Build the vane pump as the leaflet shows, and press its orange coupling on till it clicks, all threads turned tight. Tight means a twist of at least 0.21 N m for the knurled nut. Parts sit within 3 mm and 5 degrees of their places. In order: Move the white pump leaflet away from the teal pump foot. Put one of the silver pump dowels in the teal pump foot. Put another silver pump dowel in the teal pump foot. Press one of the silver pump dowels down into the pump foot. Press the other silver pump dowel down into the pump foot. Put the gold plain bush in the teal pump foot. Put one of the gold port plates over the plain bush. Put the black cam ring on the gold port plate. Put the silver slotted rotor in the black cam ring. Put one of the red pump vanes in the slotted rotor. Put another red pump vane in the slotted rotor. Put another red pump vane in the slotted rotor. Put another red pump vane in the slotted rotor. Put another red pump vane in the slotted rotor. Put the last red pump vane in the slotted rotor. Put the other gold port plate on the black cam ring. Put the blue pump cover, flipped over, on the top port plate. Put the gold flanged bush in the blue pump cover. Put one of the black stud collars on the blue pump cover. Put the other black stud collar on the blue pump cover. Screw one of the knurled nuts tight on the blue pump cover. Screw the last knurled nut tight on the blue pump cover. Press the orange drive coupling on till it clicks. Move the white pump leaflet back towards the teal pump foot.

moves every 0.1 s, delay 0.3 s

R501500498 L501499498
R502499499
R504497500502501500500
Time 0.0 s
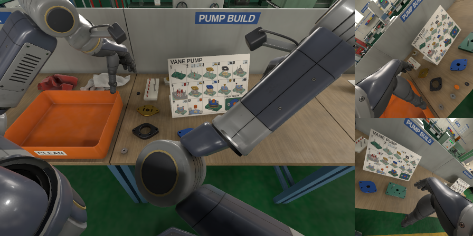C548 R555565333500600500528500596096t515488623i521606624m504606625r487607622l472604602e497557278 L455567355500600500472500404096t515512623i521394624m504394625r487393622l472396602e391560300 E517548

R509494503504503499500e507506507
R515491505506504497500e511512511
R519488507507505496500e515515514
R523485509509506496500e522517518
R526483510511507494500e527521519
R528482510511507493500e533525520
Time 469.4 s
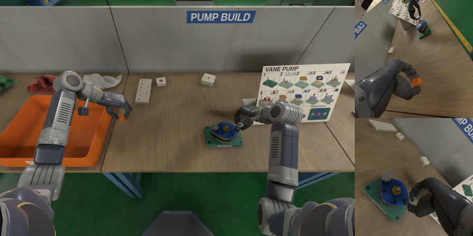C553 R568644354499600499472500596022t515527625i524564626m506564625r490543556l478542551e568626262 L436635357500600501407500464021t515473624i524437625m507438625r490457556l478458551e407609279 E500553

hold
hold
hold
R500503499
R500505499
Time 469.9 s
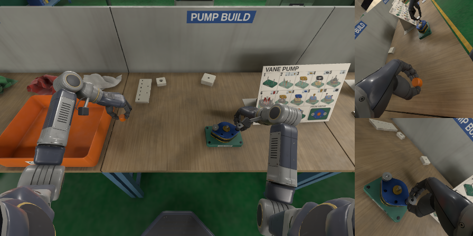C553 R568645354499600499472500596022t515527625i524564626m506564625r490543556l478542551e568626261 L436635357500600500407500464021t515473624i524437625m507438625r490457556l478458551e407609279 E500553

R500504499
hold
hold
R500500500t501511497i499493498m500496499
R499500503501500499500t500504499i500498499m500498499
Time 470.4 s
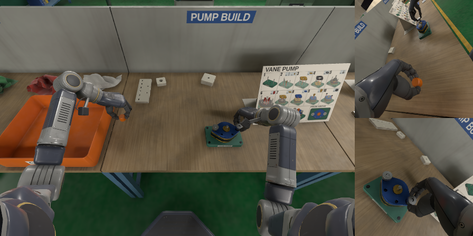C553 R568647354499600500472500596022t515528625i524564626m506564625r490543556l478542551e567627261 L436635357500600500407500464021t515473624i524437625m507438625r490457556l478458551e407609279 E500553

R498499506t500499500i500501500m500501500
R498499508t500499500i500503500m500503500
R498499509t501500499i500505500m500505500
R497499509t500502499i500505500m500505500
R494500508t500498499i500512500m500511501r500499502l500498504
R491499507t501502499m500509501r500498506l500499503
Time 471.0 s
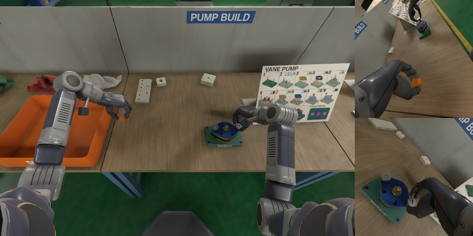C553 R568647357500600500472500596030t514520625i524565626m506565625r490543556l478542551e568626263 L436635357500600501407500464021t515473624i524437625m507438625r490457556l478458551e407609279 E500553

R490499506t502507499i500506500r500499504l501498506
R491499506t503512499m501502500l501500503
R493499507t503515499r500500502l500500503
R497499509t501517499l500500502
R502499509t498517499r500500502
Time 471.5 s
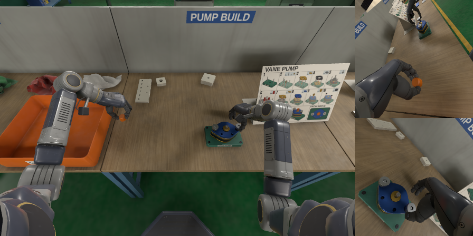C553 R564647360500600500473500596057t513505624i524578626m506577625r490541561l478540555e568625265 L436635357500600501407500464021t515473624i524437625m507438625r490457556l478458551e407609279 E500553

R505498508t495514499r500500502
R508498506t494508500r500500502l500500501
R511499504t492503500r500500502 Lm499504498
R512499502t493499500
R511500500t493495501r500499501l501499501
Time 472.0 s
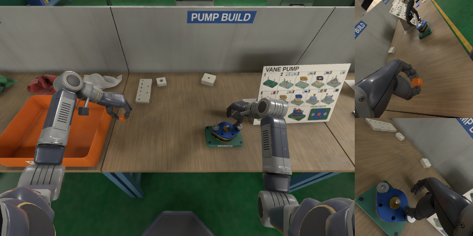C553 R563647363500600500473500596044t521519624i524578626m507578625r490541563l478540558e570624268 L436635357500600500407500464021t515473624i524437625m507438625r490457556l478458551e407608279 E500553

R510500497t494492501r500499501
R509500494t496489501
R507500492t498488501
R504500491t500486501
R499501490t502486501
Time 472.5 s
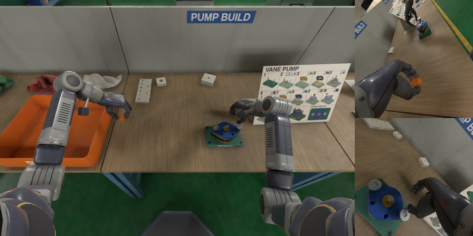C553 R567647365500600500473500596036t513527623i524578626m507578625r490540566l479539560e571624269 L436635357500600500407500464021t515473624i524437625m506438624r490457556l478458551e407609279 E500553

R496501490t504488501
R493500492t506492501
R491500494t508496501 Lt501488497m500502499
R489500496t509500501
R488499498t510505501
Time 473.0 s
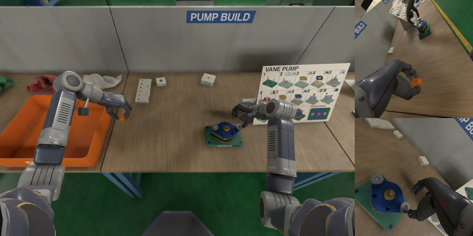C553 R569647361500600501472499596050t508513624i524578626m507578625r490540566l479539560e569625266 L436635357500600501407500464021t515473624i524437625m506438624r490457556l478458551e407609279 E500553

R489499501t509508500
R491499504t507512500
R494499506t503514499
R498499507t500514499
R501499508t497512499
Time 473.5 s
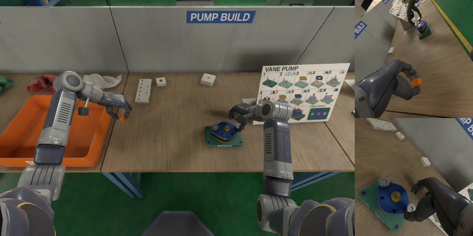C553 R564647360500600500472500596058t517505625i524578626m507578625r490540566l479539560e568625265 L436635357500600501407500464021t514473624i524437625m505438624r490457556l478458551e407609279 E500553

R504499508t495510499 Lt502487497m500503499
R508499506t493506500
R510499503t492502500
R511500502t492498500
R512500500t492495501e507498502
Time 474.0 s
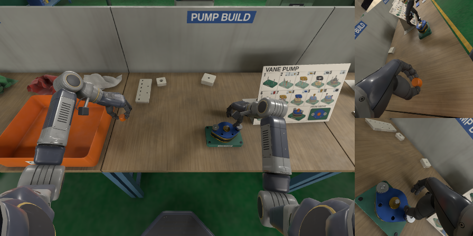C553 R563647364500600500473500596042t522521624i524578626m507578625r490540566l479539560e569624268 L436635357500600501407500464021t514473624i524437625m505438624r490457556l478458551e407608279 E500553

R512500497t493492501 Lt502485497i498510497m501504499
R510500494t494489501
R506501492t496487501 Lt502485496m500504499
R503501491t499486501
R500501490t502487501 Lt502488497i499509497m500503499
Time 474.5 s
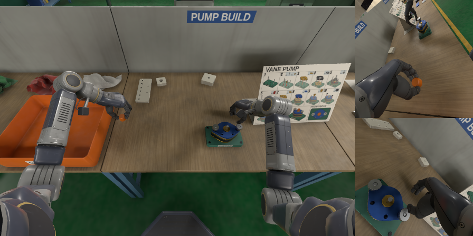C553 R568647365500600500473500596036t514527623i524578626m507578625r490540566l479539560e572623268 L436635357500600500407500464020t514473624i524437625m506438624r490457556l478458551e407609279 E500553

R496500490t504489501
R493500492t506492501
R491500494t508496501
R489500496t509501501
R488499498t510505500
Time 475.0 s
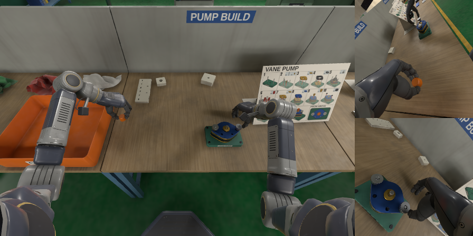C553 R569647361500600501472499596050t508513624i524578626m507578625r490540566l479539560e570625266 L436635357500600501407500464020t514473624i524437625m506438625r490457556l478458551e407609279 E500553

R489499501t510509500
R491500504t507512500
R494499506t504514500
R497499507t500514499
R501499507t497513499
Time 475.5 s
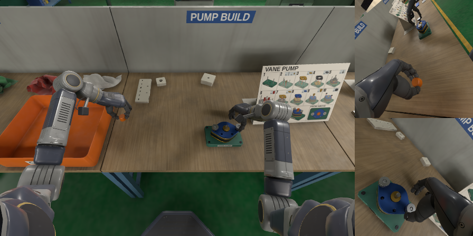C553 R564647360500600500472500596058t517505624i524578626m507578625r490540566l479539560e568625265 L436635357500600501407500464020t514473624i525437625m506438625r490457556l478458551e407608279 E500553

R505499507t495508499
R508499505t494505500
R510499504t492502500
R511499502t491499500
R512499500t491495500
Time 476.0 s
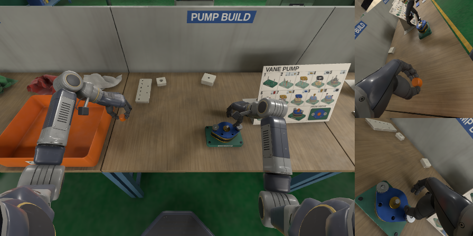C553 R563647363500600500472500596043t522520624i524578626m507578625r490540566l479539560e570624267 L436635357500600501407500464020t514473624i525437625m506438625r490457556l478458551e407608279 E500553

R511500497t492492501 Lt503488497
R509501494t494490501
R506501492t497488501
R503501491t499487501
R499501490t502487501
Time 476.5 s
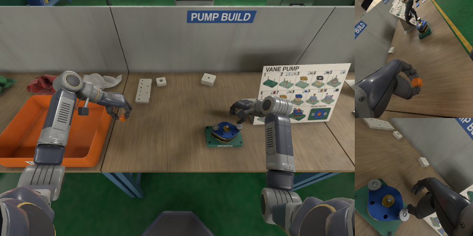C553 R568647365500600500473499596037t514526623i524578626m507578625r490540566l479539560e571623268 L436635357500600500407500464020t515473624i525437625m506438625r490457556l478458551e407608279 E500553

R496500490t504489501
R494500491t506492501 Lt502487497i498510497
R491500493t508497501 Lt503486497m500504499
R489500496t510500501 Li498511497
R488500498t510504501 Lt502485496
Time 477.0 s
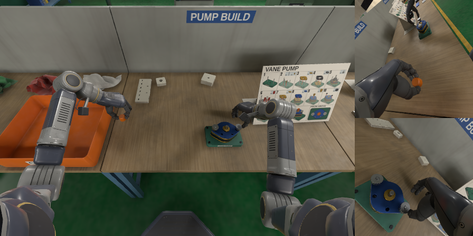C553 R569647362500600501473499596050t508513624i524578626m507578625r490540566l479539560e570625266 L436635357500600500407500464020t515473624i525437625m506438625r490457556l478458551e407609279 E500553

R489500501t510508500 Lm500504498
R490500504t507512500
R493499506t504514500 Lt502484496
R497499507t500515499
R501499507t497513499
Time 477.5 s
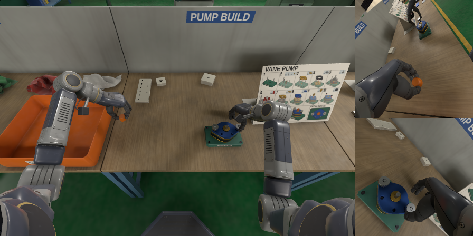C553 R565647360500600500472500596059t516504625i524578626m507578625r490540566l479539560e568625265 L436635357500600501407500464020t515473625i525437625m506438625r490457556l478458551e407609279 E500553

R505499507t495509499
R507499505t494503500
R510499504t492501500
R511499502t491498500
R512499499t490495500
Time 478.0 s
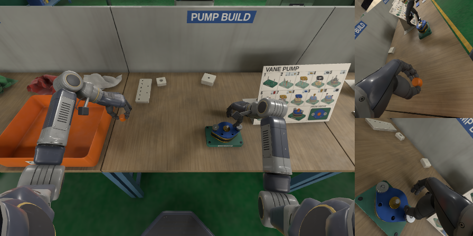C553 R563647364500600500472500596042t522520624i524578626m507578625r490540566l479539560e570624267 L436635357500600501407500464020t515473625i525437625m506438625r490457556l478458551e407608279 E500553

R511501496t492492501
R509501494t494489501
Rt496487501
Rt499487501
Rt501488501 Li497512496
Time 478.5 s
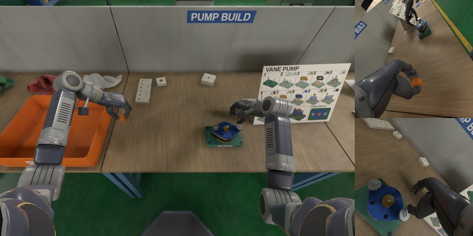C553 R568647365500600501473499596037t514526623i524578626m507578625r490540566l479539560e571624268 L436635357500600500407500464020t515473625i525437625m506438625r490457556l478458551e407609278 E500553

Rt504490501
Rt505492501
Rt507495500
R500500496t508496500
R500500493t508498500
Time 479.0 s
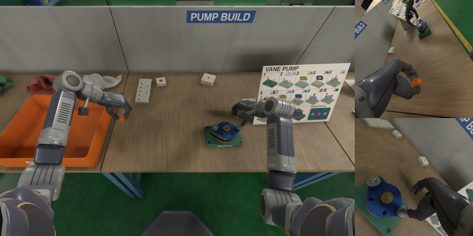C553 R569647364500600501472499596048t509515624i524578626m507578625r490540566l479539560e571624268 L436635357500600500407500464020t515473625i524437625m506438625r490457556l478458551e407609279 E500553

R498500491t508499501
R496500490t508499501
R493500491t509500501
R489500492t510502500
R487500495t511504500
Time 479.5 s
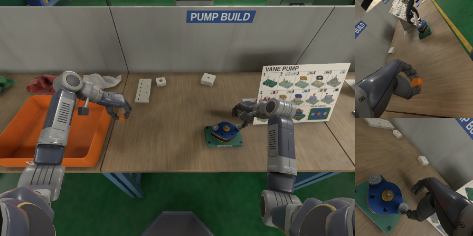C553 R569647363500600501472499596050t511513624i524578626m507578625r490540566l479539560e570624266 L436635357500600500407500464020t515473625i524437625m506438625r490457556l478458551e407609278 E500553

R487500498t511507500
R488500501t509512500
R489500503t505514499
R492499505t501515499
R497499506t497512499
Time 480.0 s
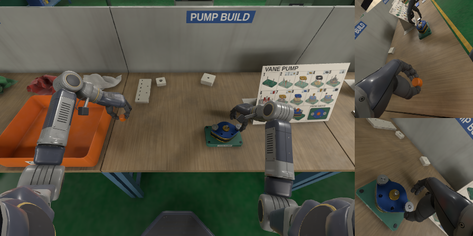C553 R566648360500600500472500596057t518506625i524578626m507578625r490540566l479539560e568625265 L436634357500600501407500464020t515473625i524437625m506438625r490457556l478458551e407609279 E500553

R501500506t495507500
R503499505t494503500
R505499505t493500500
R507500504t493497500
R510500502t492495500
